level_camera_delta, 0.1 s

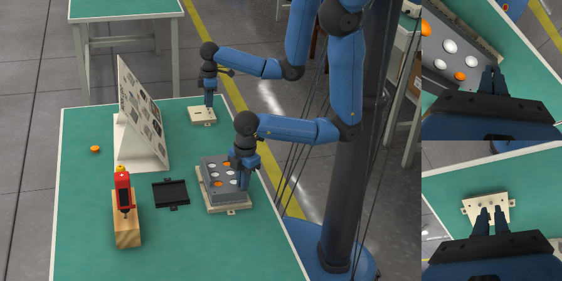R 1 1018 1794, 0 100 0, 20 0 -98, 17. L 110 1004 1256, 0 100 0, 66 0 -75, 8. Base. Camera 1089, 1 56 83, 100 -1 0

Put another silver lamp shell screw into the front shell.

L500502500500500500493 B500500500
